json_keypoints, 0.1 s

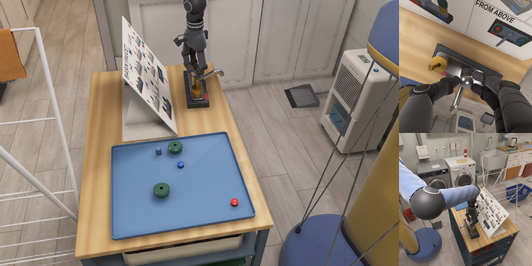R 513 -600 102, 0 -1 -100, 15 -99 0, 24, tips 0 -23 176, 15 23 178, -15 23 178. Camera 881 475 837, -24 -68 -69, -94 34 0
{"arm": {"points": [513.2, -599.1, 221.7, 509.3, -578.0, 101.6, 516.1, -621.5, 101.8], "thumb": [0.0, -23.4, 176.5], "index": [15.2, 22.8, 177.6], "middle": [-15.2, 23.4, 177.9]}}

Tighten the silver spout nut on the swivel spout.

{"arm": {"points": [513.6, -599.7, 222.0, 511.6, -586.8, 102.0, 514.4, -613.4, 102.1], "thumb": [0.0, -20.5, 176.4], "index": [15.2, 18.8, 177.6], "middle": [-15.2, 18.4, 177.9]}}
